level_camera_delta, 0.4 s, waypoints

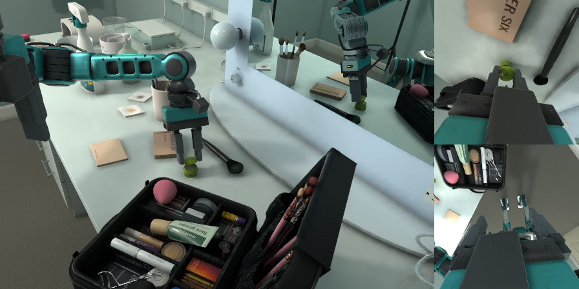R -226 241 317, 0 100 0, -20 0 -98, 94. L -49 496 662, 11 94 -31, 94 0 34, 32. Camera 537, 2 57 82, 100 -3 0

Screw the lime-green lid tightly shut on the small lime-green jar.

L504505489506500502486
